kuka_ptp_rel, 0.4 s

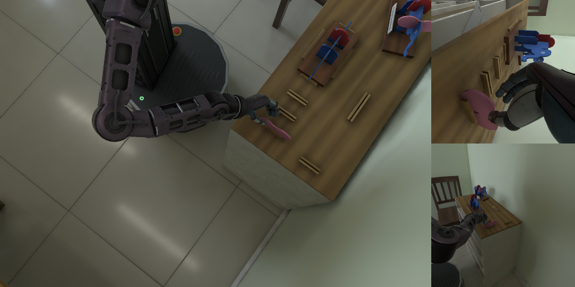R joints 35 74 -62 120 35 -21 -26, 473 -227 863, 72 -16 -68, 22 98 0, 21, tips 13 22 104, 18 57 106, 3 56 105, -11 57 102, -23 58 91. Torso joints 646. Base. Camera 450 -574 1948, -7 19 -98, 91 41 1

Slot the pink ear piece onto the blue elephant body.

PTP_REL {A1 -2.28, A2 -2.73, A3 -0.41, A4 -4.45, A5 -2.61, A6 2.75, A7 -0.25}
GRIP(15.1)
SET_thumb({thumb_x 0.0, thumb_y 4.0, thumb_z 0.0})
SET_index({index_x -1.0, index_y -3.9, index_z -1.0})
SET_middle({middle_x 0.0, middle_y -2.6, middle_z 1.1})
SET_ring({ring_x 0.0, ring_y -3.0, ring_z 0.0})
SET_little({little_x 0.1, little_y -3.1, little_z 0.0})
